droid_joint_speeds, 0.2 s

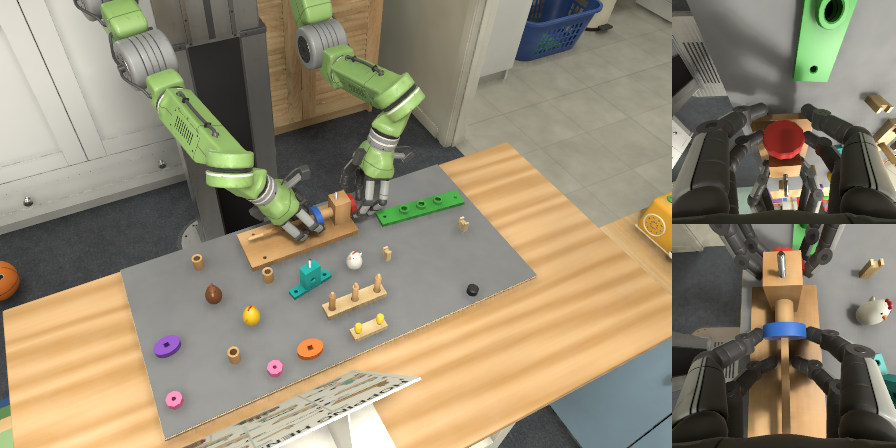R joints -12 -25 75 36 64 -97 37, 449 26 46, -2 57 -82, 100 1 -2, 43, tips 18 -29 147, 18 30 147, -18 16 144, -18 -16 144. L joints 4 -16 40 82 66 -129 -136, 451 143 52, 5 -32 -95, 100 -3 7, 36, tips 18 26 147, 18 -26 146, -18 -30 147, -18 30 147. Torso joints 760. Base. Camera 1131 -249 869, -59 30 -75, 43 90 2

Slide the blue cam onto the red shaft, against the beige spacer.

[0.00, 0.00, 0.00, 0.00, 0.00, 0.00, 0.00, 0.78, 0.000, -0.027, 0.007, 0.000, 0.035, 0.012, 0.000, 0.013, 0.005, 0.000, -0.011, 0.002, 0.00, 0.00, 0.00, 0.00, 0.00, 0.00, 0.00, 0.71, 0.000, 0.000, 0.000, 0.000, 0.000, 0.000, 0.000, 0.000, 0.000, 0.000, 0.000, 0.000, 0.000, 0.000, 0.000, 0.00]
